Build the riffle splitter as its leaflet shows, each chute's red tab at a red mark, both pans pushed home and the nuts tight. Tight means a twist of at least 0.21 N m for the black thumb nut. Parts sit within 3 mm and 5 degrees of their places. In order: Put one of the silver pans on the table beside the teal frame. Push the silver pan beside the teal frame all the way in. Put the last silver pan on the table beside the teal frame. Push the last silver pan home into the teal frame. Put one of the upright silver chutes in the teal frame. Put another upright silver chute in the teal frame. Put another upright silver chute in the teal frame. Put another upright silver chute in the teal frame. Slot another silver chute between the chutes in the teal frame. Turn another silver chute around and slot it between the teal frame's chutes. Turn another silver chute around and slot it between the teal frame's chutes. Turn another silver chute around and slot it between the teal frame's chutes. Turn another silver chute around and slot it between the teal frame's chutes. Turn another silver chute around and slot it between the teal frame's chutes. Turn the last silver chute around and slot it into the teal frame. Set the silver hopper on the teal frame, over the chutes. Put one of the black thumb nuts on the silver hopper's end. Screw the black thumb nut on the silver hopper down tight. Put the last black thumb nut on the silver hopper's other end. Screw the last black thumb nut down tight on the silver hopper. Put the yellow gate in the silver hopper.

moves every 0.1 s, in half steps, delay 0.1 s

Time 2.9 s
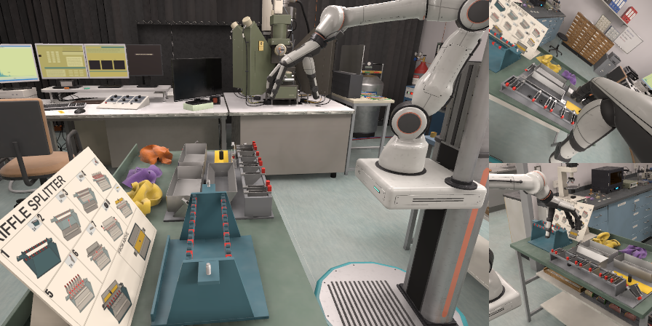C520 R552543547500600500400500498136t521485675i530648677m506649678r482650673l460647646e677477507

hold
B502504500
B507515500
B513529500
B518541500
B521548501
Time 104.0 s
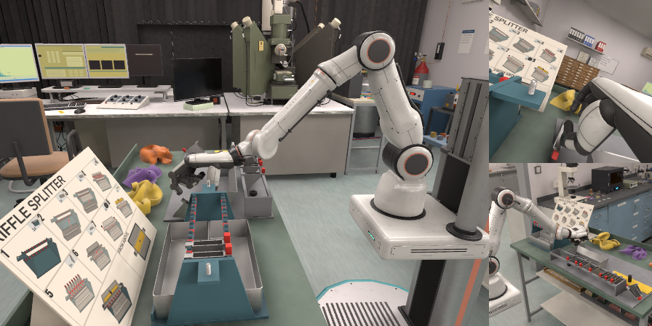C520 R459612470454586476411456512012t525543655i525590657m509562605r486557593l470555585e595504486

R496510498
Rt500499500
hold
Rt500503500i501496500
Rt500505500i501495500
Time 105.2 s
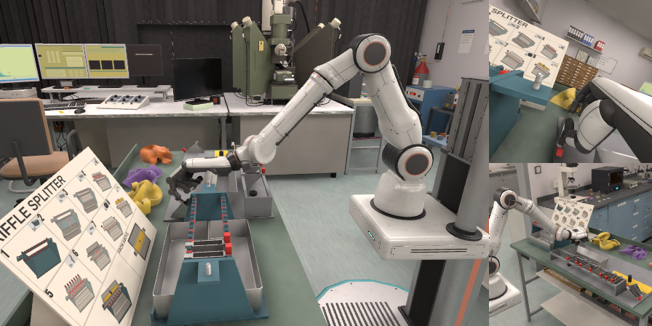C520 R458615469454586478411455513004t525549654i525587656m509562605r486557593l470555585e592505486

Rt500503500
Rt499503500
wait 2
Rt500502500
hold
Rt500502500
Rt500502500
Rt500502500
hold
Rt499502500
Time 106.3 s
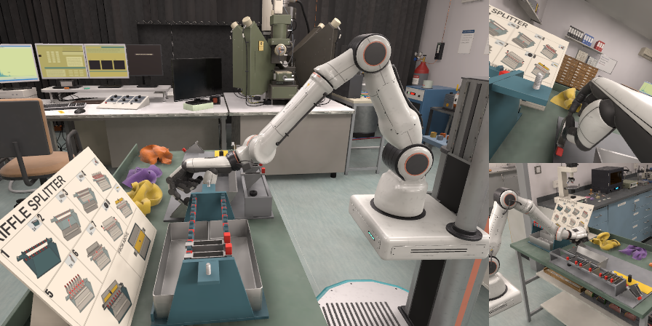C520 R458615469454586478411455513000t525556654i525587657m509562605r486557593l470555585e592505486

hold
Rt500498500
Rt500501498i500495498m500500499r500501499l501500498
Rt501505497i501492497m500499495r500500496l501501496
Rt501507497i502492497r500500496
Rm500500495r500500496l501501496
R503498501i501492496m500500495r500500496l501501497
Ri500493497m500500496r500501496l501501497
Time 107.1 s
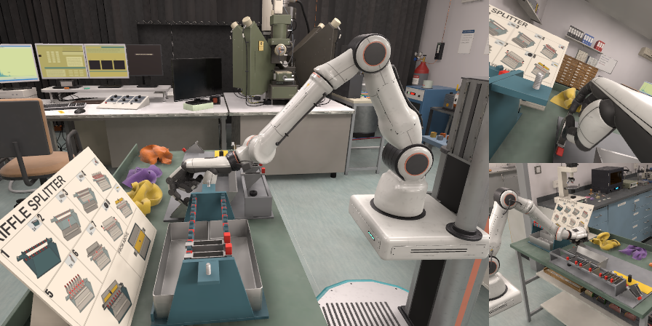C520 R458615469454586478411456513000t525556654i526586657m509562599r486557588l470557580e592505486

Rt500506497m500500496r500501496l500501497
R502494499t500502499i501497498m500500496r500501496l500500497
R501478497m500500496r499501496l500501497
R495460489498498501500m500501497l500501497
R487444468494492506500i500498500m500502498r499502498
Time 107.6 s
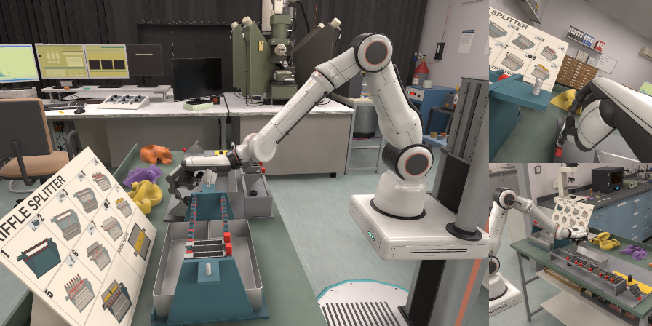C520 R457612469454586478411455513000t525555654i526585655m509562592r486558582l470558574e593505485

R479436449489488512500
R476434437487484513500i500498500r500502499
R474432431485482514500t500504498i500497499
R477432424485478514500t501505497i501496498m500500499r500501499
R486434423486478511500t501506497i501495498l500501499
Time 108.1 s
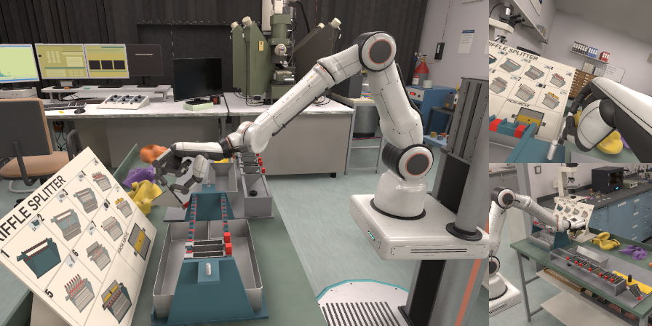C520 R450595452449578463415447506000t524555654i525585656m509564590r486560580l469559573e595504484

R492434422484476508500t501507496
R497434418483474506500t501508496i501495498
R502438415484472505500
R511440417485472503500t501509495i501494498
R518444417486472500500
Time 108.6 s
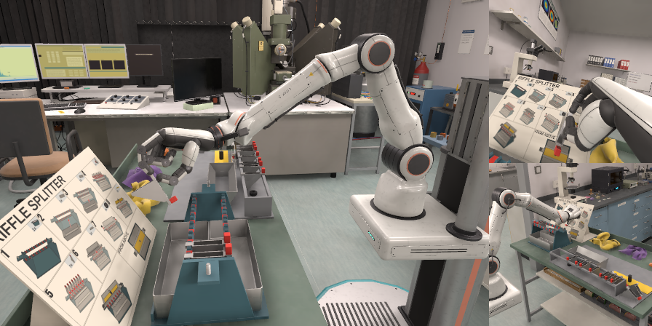C520 R449578428456569442419442493000t525555654i526584655m509563589r486561580l469560572e593505482

R524446415487470499500
R531450416490468495500
R539454417491468489500
R546458420494466487500
R551464421498466482500
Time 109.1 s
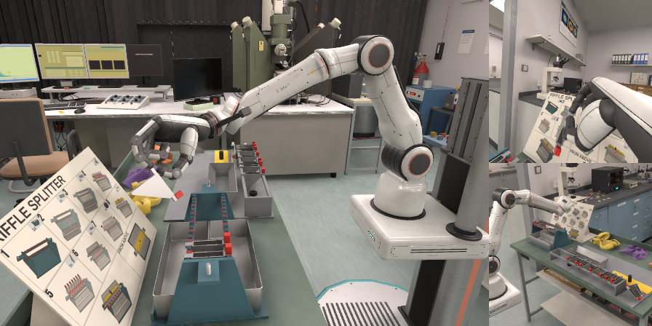C520 R458565404479565427420446475000t525555654i526584655m509563589r486561580l469560572e591506479

R554474429501468480500
R555478438505470478500
R556484447510476475500
R554488458516480473500
R549494468520486473500
